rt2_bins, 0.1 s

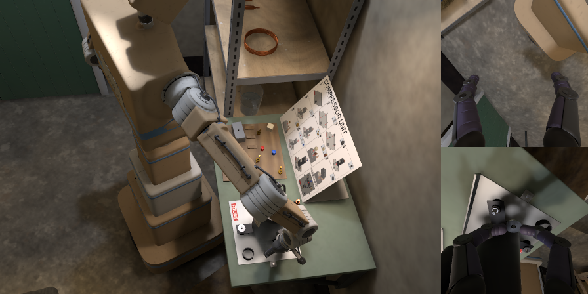R 174 -591 869, -1 19 -98, -99 -13 -2, 20, tips 0 -20 130, 0 16 130. L 40 355 642, 7 6 -100, -69 -72 -9, 126, tips 0 74 146, 0 -73 147. Base. Camera -251 -864 2181, 29 46 -84, 88 -48 4

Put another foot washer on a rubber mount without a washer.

0 137 128 127 128 129 129 245 128 128 128 128 128 128 128 128 128 128 128 128 0 128 128 128 128 128 128 128 128 128
